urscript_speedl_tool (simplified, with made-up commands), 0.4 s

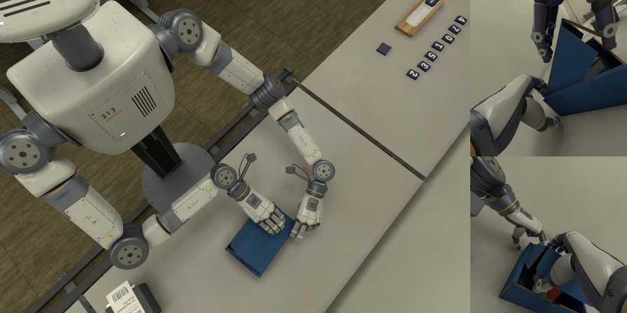R 98 902 114, 32 91 -25, 71 -41 -57, 88, tips 15 -8 124, 21 94 125, 4 95 125, -12 95 122, -27 96 106. L 197 972 83, -16 88 -45, 29 48 83, 55, tips 15 -12 124, 24 -82 126, 6 -82 125, -10 -40 66, -22 -39 60. Base. Camera 1013, -2 94 33, 100 2 0

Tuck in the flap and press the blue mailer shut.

right: speedl(in_tool([-0.006, -0.035, -0.093, -0.04, 0.00, 0.00]), a=5)
right: rq_move(48)
right: set_thumb([0.000, 0.012, 0.002])
right: set_index([0.000, -0.007, 0.000])
right: set_middle([0.000, -0.002, 0.000])
right: set_ring([0.000, -0.016, 0.000])
right: set_little([-0.001, -0.019, 0.006])
left: speedl(in_tool([0.000, 0.000, 0.000, 0.00, 0.00, 0.00]), a=5)
left: rq_move(110)
left: set_thumb([0.000, 0.000, 0.000])
left: set_index([0.000, 0.000, 0.000])
left: set_middle([0.000, 0.000, 0.000])
left: set_ring([0.000, 0.000, 0.000])
left: set_little([0.000, 0.000, 0.000])
set_base([0.000, 0.000, 0.000])
